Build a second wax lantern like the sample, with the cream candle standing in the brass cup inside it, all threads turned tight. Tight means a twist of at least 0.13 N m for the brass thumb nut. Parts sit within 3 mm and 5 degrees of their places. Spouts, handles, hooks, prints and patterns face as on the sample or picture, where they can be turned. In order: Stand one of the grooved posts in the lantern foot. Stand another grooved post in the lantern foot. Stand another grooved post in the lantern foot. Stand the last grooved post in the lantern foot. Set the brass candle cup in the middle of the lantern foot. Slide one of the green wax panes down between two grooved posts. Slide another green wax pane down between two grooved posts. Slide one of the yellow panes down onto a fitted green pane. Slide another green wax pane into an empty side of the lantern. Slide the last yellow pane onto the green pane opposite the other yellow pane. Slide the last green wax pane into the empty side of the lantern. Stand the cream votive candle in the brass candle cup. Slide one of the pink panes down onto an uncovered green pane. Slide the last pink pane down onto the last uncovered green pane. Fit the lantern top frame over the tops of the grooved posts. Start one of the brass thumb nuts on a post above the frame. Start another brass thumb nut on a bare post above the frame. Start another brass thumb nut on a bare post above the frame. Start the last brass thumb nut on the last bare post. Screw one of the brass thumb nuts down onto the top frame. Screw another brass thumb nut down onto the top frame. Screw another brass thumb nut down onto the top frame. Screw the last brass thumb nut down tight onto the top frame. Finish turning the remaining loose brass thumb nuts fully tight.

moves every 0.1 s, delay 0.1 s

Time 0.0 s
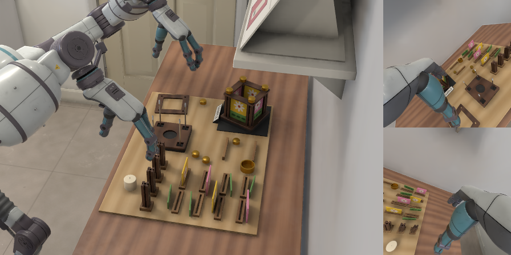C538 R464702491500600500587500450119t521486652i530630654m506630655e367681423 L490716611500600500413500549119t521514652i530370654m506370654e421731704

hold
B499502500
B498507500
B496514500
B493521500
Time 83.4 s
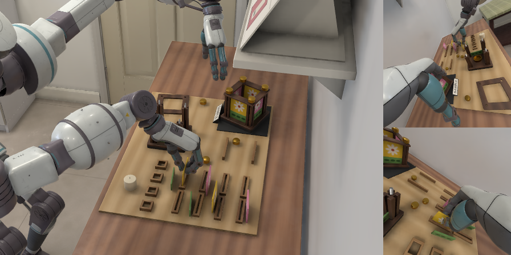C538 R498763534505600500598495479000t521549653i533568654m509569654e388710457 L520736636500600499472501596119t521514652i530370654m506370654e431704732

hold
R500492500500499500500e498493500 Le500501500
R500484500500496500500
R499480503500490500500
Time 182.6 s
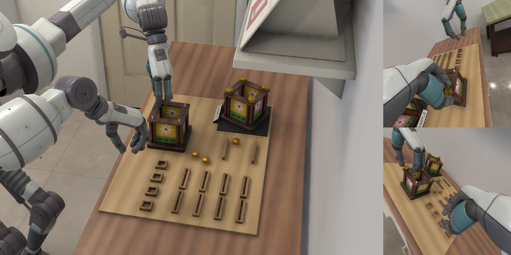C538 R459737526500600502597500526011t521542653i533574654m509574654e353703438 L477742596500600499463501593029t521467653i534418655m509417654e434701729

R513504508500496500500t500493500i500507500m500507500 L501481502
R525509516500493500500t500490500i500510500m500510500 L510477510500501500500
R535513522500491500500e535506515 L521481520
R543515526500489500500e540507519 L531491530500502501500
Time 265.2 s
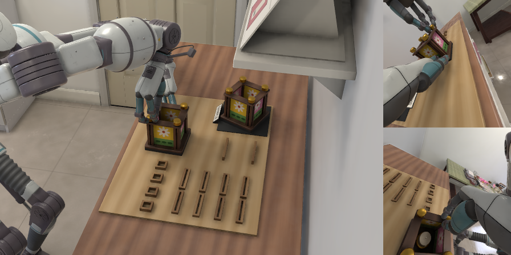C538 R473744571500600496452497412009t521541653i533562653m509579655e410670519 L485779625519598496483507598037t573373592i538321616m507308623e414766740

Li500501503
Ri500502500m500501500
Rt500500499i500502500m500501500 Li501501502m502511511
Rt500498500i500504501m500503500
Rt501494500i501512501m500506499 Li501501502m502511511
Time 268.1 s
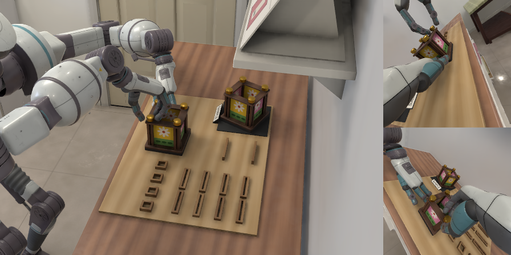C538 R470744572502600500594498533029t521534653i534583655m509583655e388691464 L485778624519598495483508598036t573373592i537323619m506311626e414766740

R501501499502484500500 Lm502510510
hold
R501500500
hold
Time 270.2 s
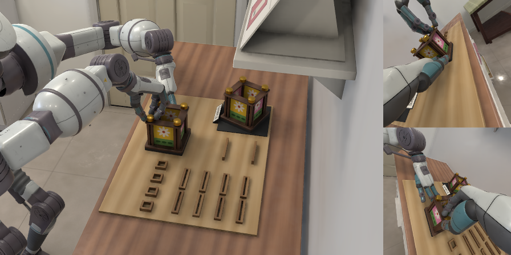C538 R470744573501600503586497552014t522540653i534572655m509577655e387698460 L485778624519598496482508598036t573373592i538323619m507311626e414766740

R501501500500505501500i500494500
R502502500500509500500t501509498i499497498m500495498 Li503503503
R502502500500511500500t500503500i500498500m500498500
R502501500499512500500t500505500m500495500e500487505
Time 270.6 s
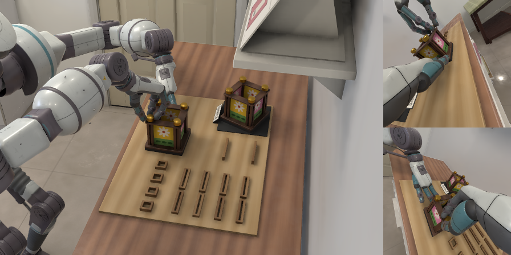C538 R470744573501600503589498545012t521539653i534565654m509578655e387697461 L485778624519598496483508598036t574373592i538323620m507311626e414766740

R502501500500512500500t500505500m500498500
R502502500500512500500t500508499m500499499
R502502500500512500500t500508498i499497499m500495498 Lm500509510
R502502500500512500500t501515495i498492497m499491497e502488508
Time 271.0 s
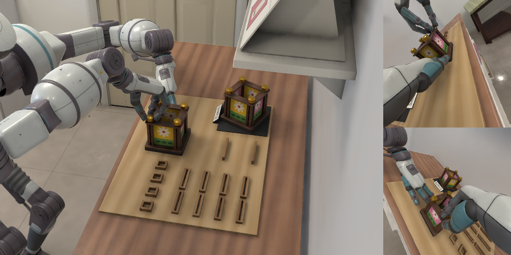C538 R470744573502600502596498529008t522542654i534565655m509577655e387692463 L485778624519598496482508598036t574373592i538323619m506311626e415766740

R503502500500511500500t502521492i497489495m499487495
R503501499499511500500t500519493i498492497m499489496
R503501498499512500500t500518493i498494497m500488495
R502501497500513500500i498492497
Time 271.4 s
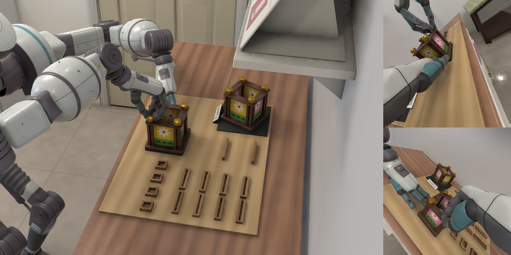C538 R470744574502600502599498512000t524550651i533559653m509575655e389688467 L485778624519598496482507598037t573373592i538322618m506310625e415765740

R502501496500512500500t499515494i497493496 Li502504505
R502501495499512500500i496490496e503489510 Li501505506
R502501495499512500500m499489495e502488510
R501501496500512501500t504505498e503490510 Li499506507
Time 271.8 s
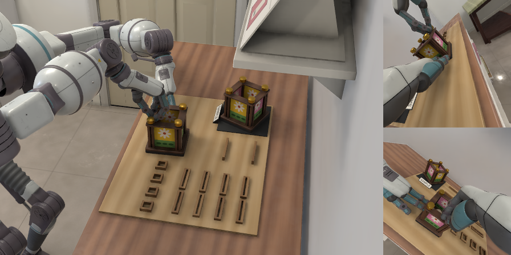C538 R471744574503600501600498494000t520561647i533558653m509574654e391684471 L484778624519598496484507598038t574373592i541321617m509309624e415765740

R501501496500512501500i498492497 Li498506507m497511512
R500500497500513500500
R499500497499513500500m499490496 Li497507508m496511512
R499500497499512500500t504503499 Li497507508m495512512
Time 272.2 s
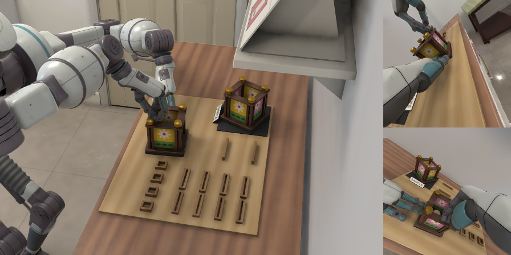C538 R472744573502600501597498477000t519564646i531554651m509571653e392681475 L484778624519598496485507599038t573373592i540321617m509308623e415764740

R500500498499512501500i499498499m499490496e507499509 Li497507508
R499499498499513501500t504503499e511508508 Lm497510510
R500499499500513500500t504504499i499496498 Li500500499m498510510
R500500498499513500500 Lt499499500i500496496
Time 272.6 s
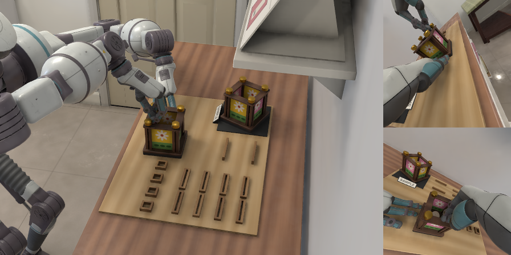C538 R472744573502600501592498460000t519564646i531554652m509569653e396681479 L484779624519598497484506599034t573373592i537327625m506310625e415765740

R499499498499512500500 Li501495495
R500500499499512501500
R500500498499512501500t503499500i500498499m499494497 Lt501500500
R499500498499512501500t501492503i501501501m499498499 Lt500500499i500499498
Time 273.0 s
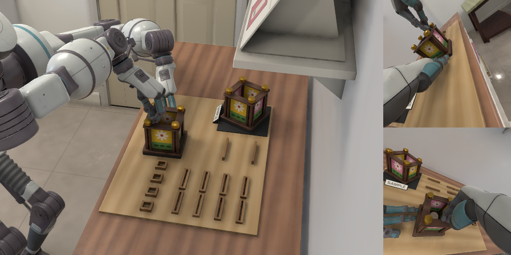C538 R472744573503600500583498444000t520564646i532554652m509570654e399680484 L485779624519598498484506599036t573372592i538323620m506310625e415764740

R499500498500513500500t500486505i503509504m499502501 Lt499500500
R499500498500513500500t499486504i503509503m499502501 Lt499500500m498512512
R499500498499512501500i502506502 Li501500500m499508509
R499500498499512501500t501502499i501500500m500497499 Li500501501m501502502
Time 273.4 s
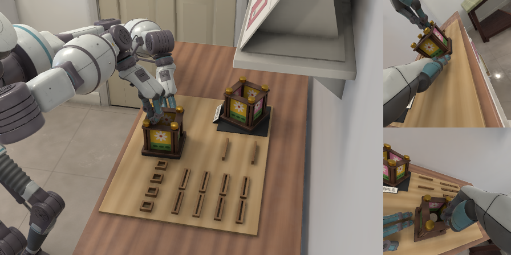C538 R472744572503600500571498430000t519553650i535560654m508572655e401679488 L485780624518598499484504599035t577374592i537322618m505316632e416763740

R500500499500512500500t502513495i500496498m500492496e502488515 Lm501501501
R500500499500511500500t503518493i498493497m500490495 Lt498499500m501501501
R499500500500508500500t502513495i498496498m500493497 Lm501499499
R500501499500505500500t502504499i500501501m500497499e501496507 Lm501499498
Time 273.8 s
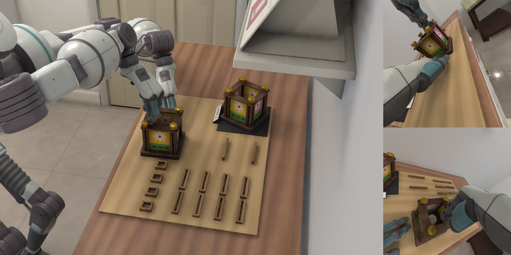C538 R472744572502600499559498419000t518556649i535557653m508568653e402676494 L485780625518598500483503599033t573372592i537323619m505315631e416762740

R500500499t501497501i501505502m500501500e500496504 Lm501498498
Rt501493502i502507502m500503501 Lm501498498
hold
Lm501498498
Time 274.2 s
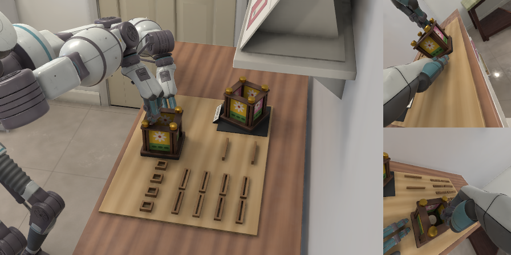C538 R472744572502600499555498416000t518553649i535560654m508570654e403675495 L485780625518598501483502598034t573372592i537323619m506312628e416762741

R499498499500493501500t501504499i500501500m500498499 L495499498502499500500
R499494499500486501500t502513495i500497499m500494497 L489498497502498500500
R499492498500482500500t503517493i499496498m499492496 L486497495501498500500
R499491498500480499500t502508498i500500499m500497499 L487498495501498500500
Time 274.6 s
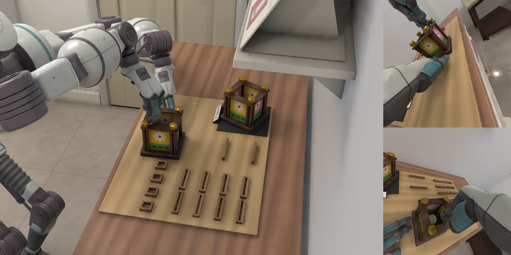C538 R472743572501600499563498422000t518552650i534558653m509568653e402675493 L483780624518598502481501598035t573372592i537323619m506310625e416761741

R500492500500480500500t501499501i501504502m500501501e488502480 L492499495
R501492500501481500500t501491502i503513503m501503502e488502481 L496500493i501500501
R500492499501480500500t501488502i503516503m500506501e488505479 L497501491i502500500
R499493496501478500500t500486502i503516502m500509501e487509476 L497501489i503498498m503497497
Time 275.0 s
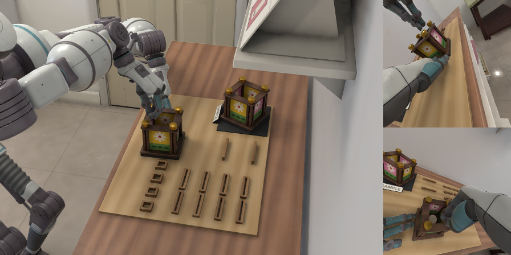C538 R472739572502600499582498443000t518552650i535560654m509569654e397676485 L479779623518598503478501598033t573372592i536325621m504312628e416761741

R496497491501471500500t500488501i500512500m500510501e482517465 L497501489i503497497m504497496
R493499486501462500500t501491501i500513499m500509501e475528452 L498501490i503497496
R491500483501457500500i499510499m500505500e472535449 L498500492i503497497m504497496
R491501482502457500500i499506500e473538454 Lm504496496
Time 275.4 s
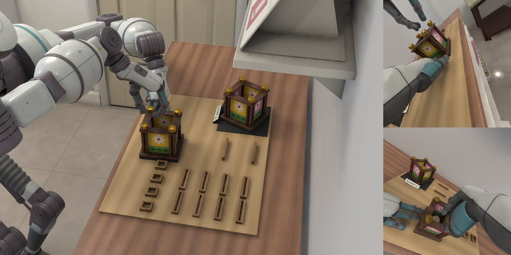C538 R471737570502600500599498483023t519536652i536577656m509581655e389682471 L479779619518598503478501598034t573372592i537324622m505312627e418758741

R492501483502458500500t501499500 Li503497496
R492501485502460500500i499500500 Li503496494m504497496
R494501488502470500500 Li503497495m504496495
R498501493501485501500t501500501i499500499
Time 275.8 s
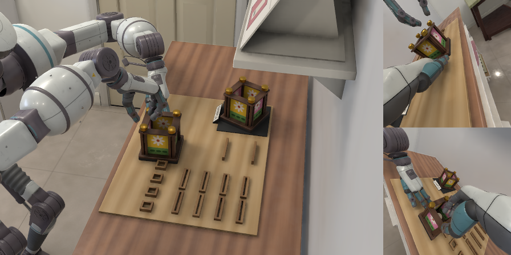C538 R467738563501600501590498543029t520533652i535583656m509582655e380698454 L478779618518598503478501598034t573372592i538324621m505311627e419757741

Li502496494m504496495
R500500501 Li501496494
Li501496494m505496495
Li501496493
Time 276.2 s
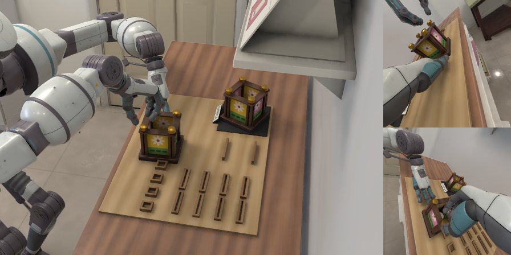C538 R466738562501600502583498555029t521533653i534582655m509582655e379702453 L478779618517598503478501598035t573372592i539324621m506311626e419756741

Lm505496495
R499500499 Li500496493
Li500496492
R499499499 Li500495491
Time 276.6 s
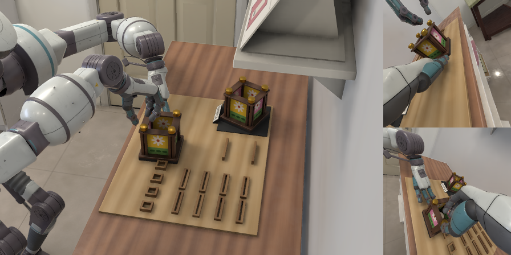C538 R466738562500600502584499555029t521533653i534583655m509582655e379702452 L478780619517598503478501598035t573372592i539323620m506310626e419756741

Li500494488
Li500497492
L500499497i500497494m504497496
L500495498i500497496
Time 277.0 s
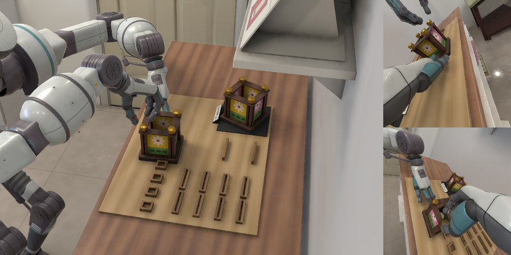C538 R466738562500600502584499555029t521533653i534583655m509582655e379702452 L478780619518598503478501598036t573372592i538322613m507310625e419757741

L499490500501503500500i500497498
L499485498i501497499m503497495
L499484494i501500502
L498490490i500502505m500498497
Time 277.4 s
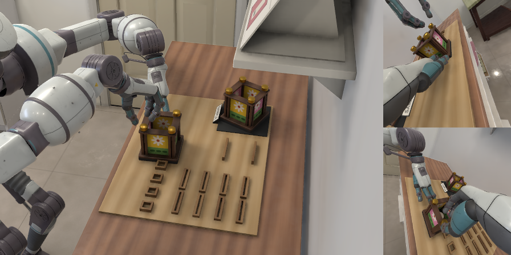C538 R466738561500600502584499555029t521533653i534583655m509582655e379702452 L478775618518598504480500598038t573372592i538318612m509309623e420754740

L498498488i500503505m497502503
R500501500 L499504492499501500500i499503505
L500507497m498501502
L500510499i500501502m499501502
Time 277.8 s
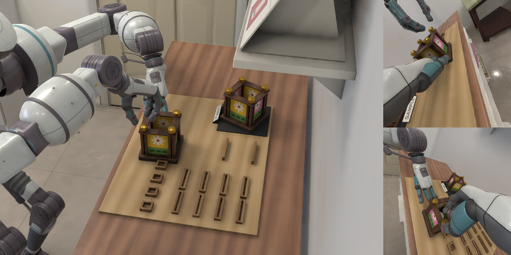C538 R466738561500600502584498555029t521533653i534583655m509582655e379702452 L477775614518598503481500598035t573372592i538322618m506311626e423747740

L500510500m500500501
L500511500
L500512499m501501501
hold
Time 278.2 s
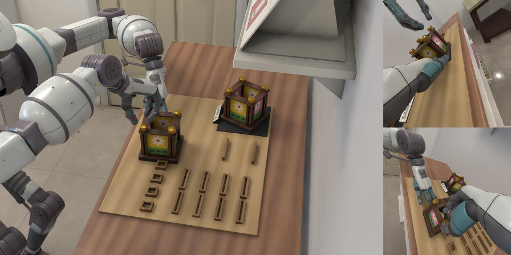C538 R465738562500600502584498555029t521533653i534583655m509582655e379702452 L477777615519598500481504598037t573372592i537321617m505309624e421752740

L501508499i501503503m502502503
Li501503504m502503503
Li501504505m503502502
Lm503501501
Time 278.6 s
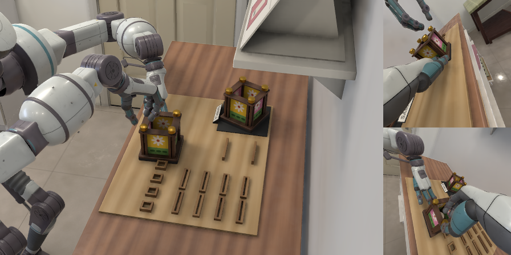C538 R465738561500600502584498555029t521533653i534583655m509582655e379702452 L477778614519598498481506598037t573372592i537321617m505309624e419756740

R502505498500498500500 L500506499i501504504m503503504
R502511496500496499500e498506497 Lm503504504
R502515496500496500500 Li501505505
R501514498t500502500i500498500m500498500 Li501505506m503504505
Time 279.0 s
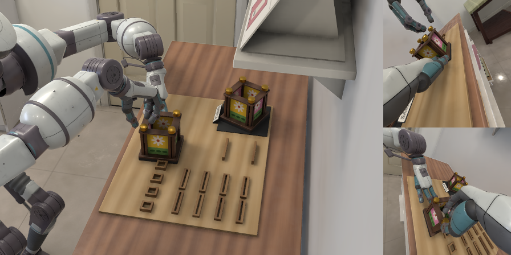C538 R466741561501600502581498558029t521533653i534583655m509583655e379704452 L477778614519598497481506598037t573372592i537321617m505309624e419756740

R501510500501500500500t500505500i500495500m500495500 Lm503504505
R500505501t500505500i500495500m500495500 Li501505506
Rt500505500i500495500m500495500
Rt501500500i500495500m500499500 Lm503505505
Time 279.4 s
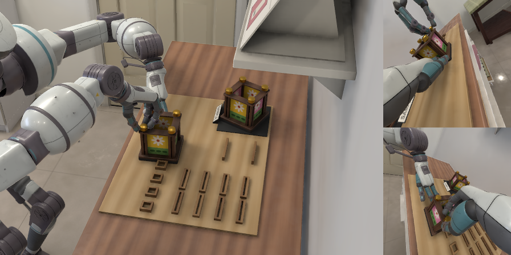C538 R466744561501600503581498558020t521538653i534578655m509578655e379706451 L477778614519598497481506598036t573372592i538322618m506310625e419757740

Ri500495500 Li501505506m504504505
Ri500494500 Li501506506
Ri500494500 Lm504505505
Ri500494500 Li501506506
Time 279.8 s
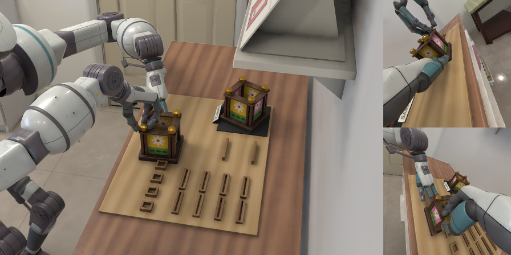C538 R466744561501600503581498558017t522537653i534571655m509578655e379706451 L478778614519598497481507598036t573372592i538322619m506310625e419757740

R501501500500503500500t500501500 Li501506507
R501501500500506500500t500509498i499497498m500495498 Lm503505506
R501501500500508500500t501516496i498494497m500492497 Li500506507m503506507
R501501499500510500500 Lm503505506
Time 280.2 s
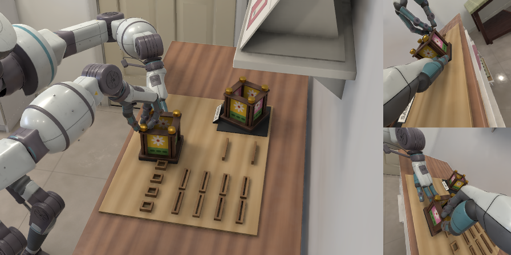C538 R466744561501600503584498554013t521539653i534567654m509578655e379705451 L478778614519598497481507598035t573372592i538322619m506310625e419757740

R502500499500511500500t502515495m500491496
R502500499500512500500e500488504
R502500499500512500500t502517495i498494498m499489496
R502500499499511500500t503519494i498493497m499488495
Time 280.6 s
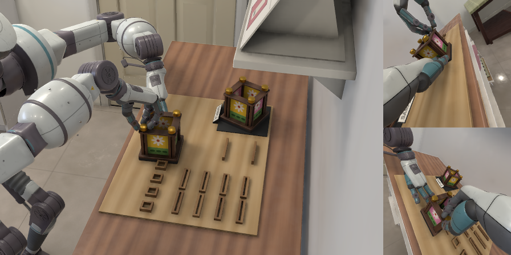C538 R466744561501600503592498539011t521540653i533566654m510578655e379702452 L477778614519598497481507598035t573372592i538323619m506310625e419756740

R503500499499511500500t503521493m499487495
R503500499500512500500t503522493i499492497m499486495
R502500498500512500500 Lm504505506
R502500498500512500500e502488506
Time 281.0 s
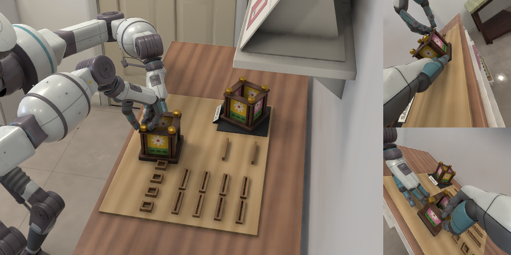C538 R466744561502600503597498523010t521540653i533564653m510578655e380698454 L477778614519598497480506598035t573372592i538322619m506310625e420756740

R502500498499512500500
R503500498499512500500
R503500498500512500500
R502500498500512500500
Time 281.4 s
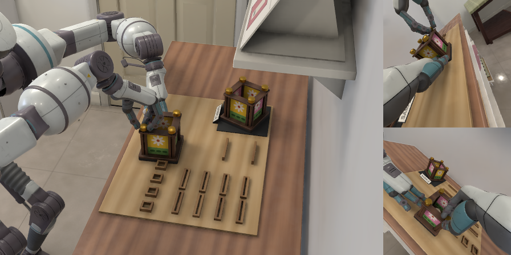C538 R466744561502600502600497506010t521540653i534564653m510578655e381694457 L477778614519598497480507598036t573372592i538322619m506310626e419756740

R502500497500512500500t504522493i498495498m498485494
R502500497500512501500e505489510 Li500507507
R502500497499512501500 Lm503505505
R502500497499512500500
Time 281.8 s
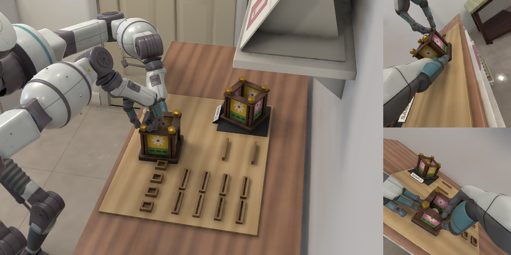C538 R466744561502600502599498489010t521541653i533564654m508578655e383691460 L478778614519598497481507598035t573372592i538323619m506310626e419756740

R502500497500512500500
R502500496500512500500
R502500496499512501500 Li500507508
R502500496499513501500e505489510 Lm503505506
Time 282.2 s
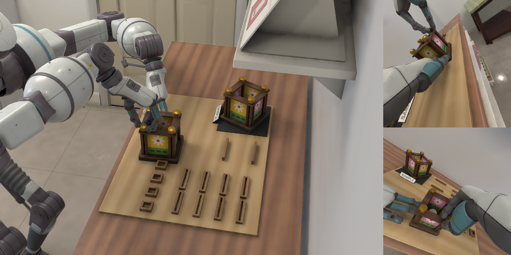C538 R467744561503600501596497473009t520541653i533563653m508578655e386688464 L478778614519598497481507598035t573372592i538323619m506310625e420756740

R502499496500513500500t505523492m500484493e504489510
R501499496500512500500 Lm503506506
R501499495499510501500
R501499496499508501500 Lm503506506
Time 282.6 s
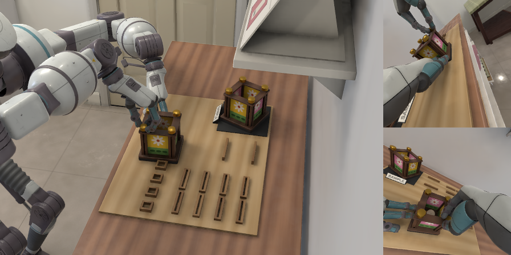C538 R467744561503600501590498457009t520541653i533563653m510578655e388684468 L478778614519598497481507598036t573372592i538322619m506310625e420756740

R501499496499506500500
R501499496500503500500m498483492 Lm503506507
hold
hold
Rt503513496i499498499m499490496
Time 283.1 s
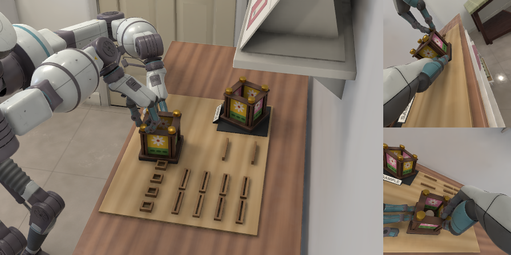C538 R467744561503600501587498452009t520541653i533563653m509578655e390683471 L478778614519598497481507598035t573372592i538323619m506310625e420756740

Rt500501500i500499500m500499500
Rt500499500i500501500m501500500
Ri500501500m501501500
Rt501500500i500502500
Ri500502500m500501500
Rt501497499i500505500m499504499
Rt501493500i501515501m499507499
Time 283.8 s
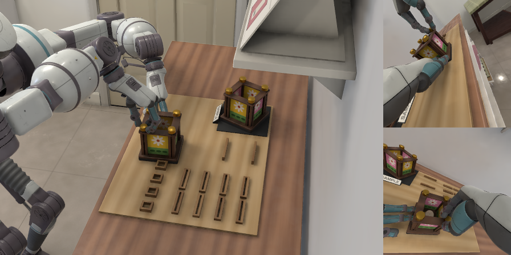C538 R467744561503600501587498451015t520538653i534565653m510581656e390683471 L478778614519598497481507598035t573372592i538323619m506310626e420756740

Ri499518500m500504499
Rt501497500i500520500m500500499
Rt501501500i500507501m500498500 Li500507507
R501501500i500500501m500498500
